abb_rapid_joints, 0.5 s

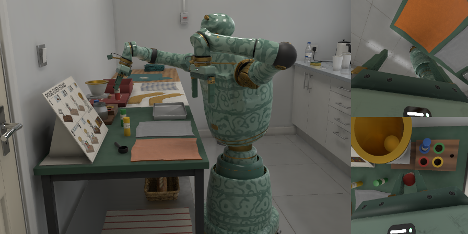R joints 116 61 -86 111 113 -106 92, 568 -312 172, 42 -6 -91, -15 -99 -1, 27. L joints 158 68 -122 118 157 -121 89, 418 332 214, 0 0 -100, 0 -100 0, 110. Torso joints 207. Base. Camera 1085 1500 492, -41 -87 -25, -90 43 -2
T_ROB_R: MoveAbsJ [115.5,61.2,-85.6,111.0,112.7,-106.3,91.9], vmax, fine, tool0;
T_ROB_R: g_MoveTo 26.7;
T_ROB_L: MoveAbsJ [158.4,67.7,-121.8,118.2,157.2,-121.5,88.5], vmax, fine, tool0;
T_ROB_L: g_MoveTo 110.0;
Set_torso [206.9];
Set_base [0.0,0.0,0.0];

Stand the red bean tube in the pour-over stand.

T_ROB_R: MoveAbsJ [105.0,66.6,-82.4,102.2,103.6,-92.8,66.9], vmax, fine, tool0;
T_ROB_R: g_MoveTo 14.8;
T_ROB_L: MoveAbsJ [158.5,67.7,-121.9,118.2,157.2,-121.5,88.6], vmax, fine, tool0;
Set_base [0.0,-0.1,0.0];
